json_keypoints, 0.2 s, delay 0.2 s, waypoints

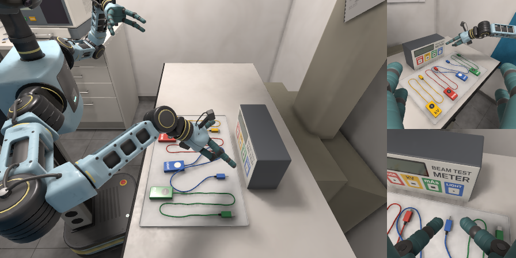R 544 -397 997, 78 -10 -61, -12 -99 0, 112, tips 19 -92 115, 19 92 115, -19 19 131, -19 -19 131. L 370 133 1218, 33 -90 -29, -92 -38 10, 112, tips 19 66 131, 19 -66 131, -19 -66 131, -19 66 131. Base. Camera 314 -766 1457, 26 69 -67, 94 -35 1
{"right": {"points": [450.0, -385.1, 1070.2, 552.0, -331.4, 996.4, 536.1, -462.1, 997.0], "thumb": [18.6, -92.2, 115.2], "index": [18.6, 91.8, 115.1], "middle": [-18.6, 18.6, 130.9], "ring": [-18.6, -18.6, 130.9]}, "left": {"points": [329.5, 240.1, 1253.2, 309.0, 107.8, 1224.8, 430.3, 157.4, 1211.4], "thumb": [18.6, 66.1, 131.0], "index": [18.6, -66.2, 131.0], "middle": [-18.6, -66.2, 131.0], "ring": [-18.6, 66.1, 131.0]}, "base": [0.0, 0.0, 0.000]}

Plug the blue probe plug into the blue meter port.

{"right": {"points": [477.3, -362.6, 1040.2, 577.8, -326.7, 954.5, 536.0, -451.6, 954.4], "thumb": [18.6, -92.4, 115.2], "index": [18.6, 91.7, 115.3], "middle": [-18.6, 18.7, 130.8], "ring": [-18.6, -18.7, 130.8]}, "left": {"points": [328.5, 240.3, 1253.4, 307.9, 108.0, 1225.0, 429.2, 157.4, 1211.7]}, "base": [0.2, 0.0, 0.000]}
